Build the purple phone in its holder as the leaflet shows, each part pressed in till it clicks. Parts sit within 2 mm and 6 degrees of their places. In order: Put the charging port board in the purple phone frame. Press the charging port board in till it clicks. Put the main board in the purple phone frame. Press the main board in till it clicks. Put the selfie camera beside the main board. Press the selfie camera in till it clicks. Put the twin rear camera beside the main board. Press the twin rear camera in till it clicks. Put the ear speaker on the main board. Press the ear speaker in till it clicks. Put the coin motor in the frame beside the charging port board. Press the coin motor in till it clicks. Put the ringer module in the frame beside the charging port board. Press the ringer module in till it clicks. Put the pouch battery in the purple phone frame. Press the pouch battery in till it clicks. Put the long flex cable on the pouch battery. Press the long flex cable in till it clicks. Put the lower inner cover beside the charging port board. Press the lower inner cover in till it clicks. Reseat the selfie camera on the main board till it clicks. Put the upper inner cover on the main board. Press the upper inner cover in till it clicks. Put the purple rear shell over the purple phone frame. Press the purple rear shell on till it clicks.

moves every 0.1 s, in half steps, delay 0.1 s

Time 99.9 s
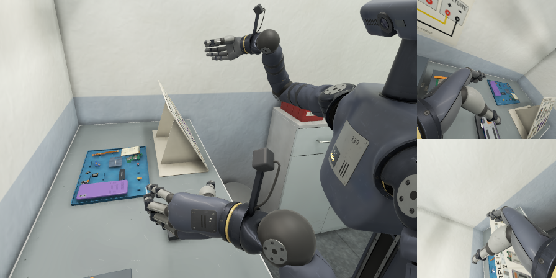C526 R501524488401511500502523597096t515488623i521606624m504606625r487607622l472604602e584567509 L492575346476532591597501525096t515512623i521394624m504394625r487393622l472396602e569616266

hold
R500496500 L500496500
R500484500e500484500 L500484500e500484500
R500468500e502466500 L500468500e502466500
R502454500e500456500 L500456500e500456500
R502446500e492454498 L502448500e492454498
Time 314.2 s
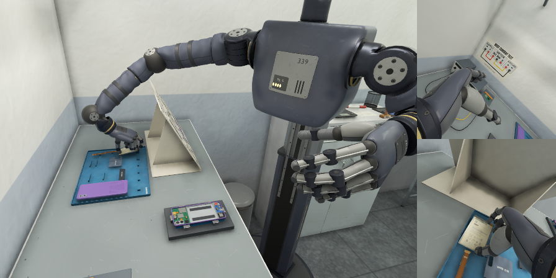C526 R424629480501598518597494524045t514504625i515583617m506545566r490542559l479541553e451540498 L538542329412532534536501593096t515512623i521394624m504394625r487393622l472396602e649581353

R500480500
R502490500t502521499i501486497m500500498r499500498l500500499
R500496500
hold
Rt502523499i502486498m500501499r500501499l500501499
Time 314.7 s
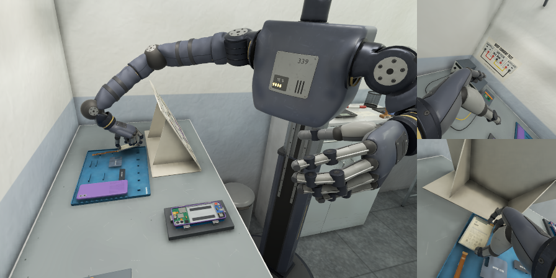C526 R424627480501598518597494524045t515503624i515582616m506544564r490542557l479541552e452539499 L539542329412532534536501593096t515512623i521394624m504394625r487393622l472396602e649581353

R500496500
R499478494500496500500
R498456482500490502500
R492438453499478510500e494466499
R488430427496464518500
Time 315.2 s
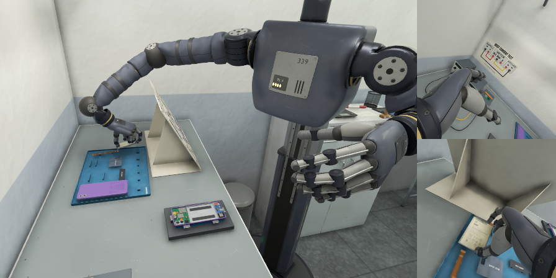C526 R423620477499598518595496530045t515504624i516582616m506545563r490543556l478542551e451534500 L538542329412532534536501593096t515512623i521394624m504394625r487393622l472396602e649580353

R488434409494450526500
R490444403491438533500
R496456403491434537500
R502466408493432536500
R507472412495430534500
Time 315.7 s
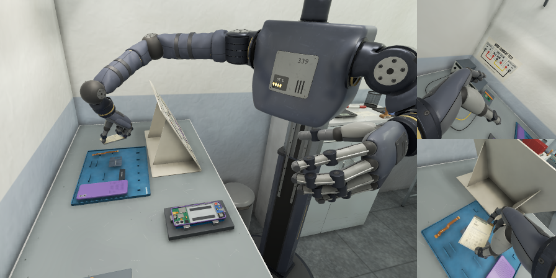C526 R419605451465594501564523573045t515504624i516582616m506545563r490543556l478542551e449528496 L539542329412532534536501593096t515512623i521394624m504394625r487393622l472396602e649580353

R513476413499430532500
R523480414506430529500e491492461
R534484413512428525500e490492449
R546488412518428520500e490492431
R557494415525430518500
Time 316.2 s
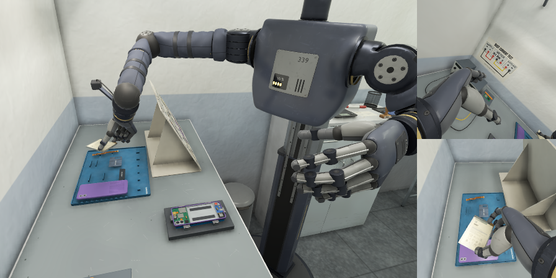C526 R425599426450583475497527596045t515504624i516582616m506545563r490543556l478542551e447526483 L539542329412532534536501593096t515512623i521394624m504394625r487393622l472396602e649580353

R571498420527430518500
R583506427525430518500
R591514440525430518500
R599518448527430514500
R600520456528428506500
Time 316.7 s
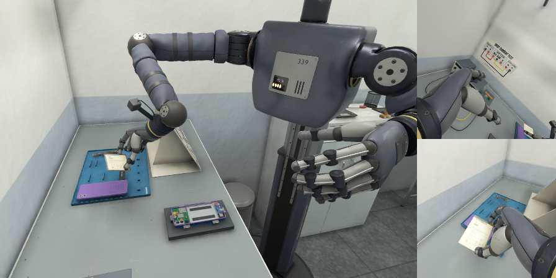C526 R450601404459583463429496570045t515504624i516582616m506545563r490543556l478542551e448527460 L539542329412532534536501593096t515512623i521394624m504394625r487393622l472396602e649581353

R598524462526428500500
R597526468523428492500e512488453
R597528474521428486500
R598534478520428482500
R602542481518430479500
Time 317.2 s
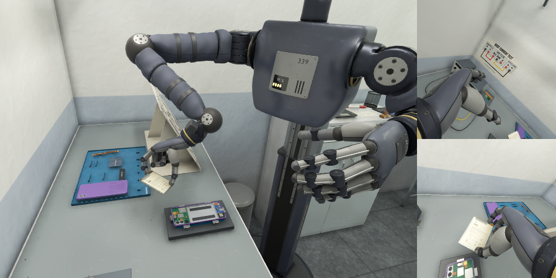C526 R475608396488592464401493514045t515504624i516582616m506545563r490543556l478542551e451526448 L539542329412532534536501593096t515512623i521394624m504394625r487393622l472396602e649581353

R600548482514438481500t503522499
R590554486509450483500
R563552489505468488500
R537544495500482496500
R514526499
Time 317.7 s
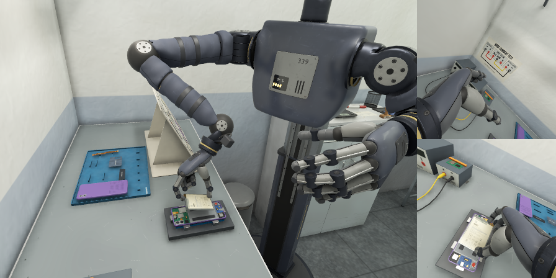C526 R499621393516595474405507468045t516503624i516582616m506545563r490543556l478542551e455532440 L539542329412532534536501593096t515512623i521394624m504394625r487393622l472396602e649581353

hold
R500500502
hold
R500500500500500498500
R498504500
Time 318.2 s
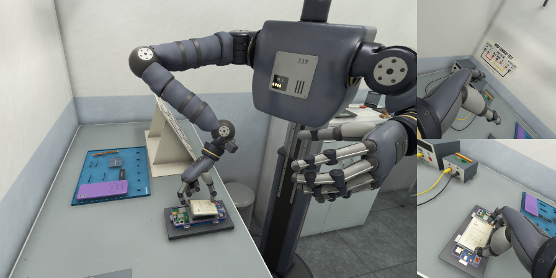C526 R500624393516595474406507467045t516503624i516582616m506545563r490543556l478542551e455533440 L539542329412532534536501593096t515512623i521394624m504394625r487393622l472396602e649581353

R498510500
R500516500502498498500
R500518500
R498514502
R500508500
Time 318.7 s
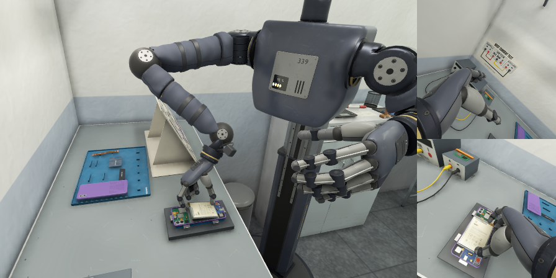C526 R500627393518595475406508466045t516503624i516582616m506545563r490543556l478542551e455535440 L539542329412532534536501593096t515512623i521394624m504394625r487393622l472396602e649581353

R500502500
hold
hold
Rt502511500i500493499
Rt501500500i500499500
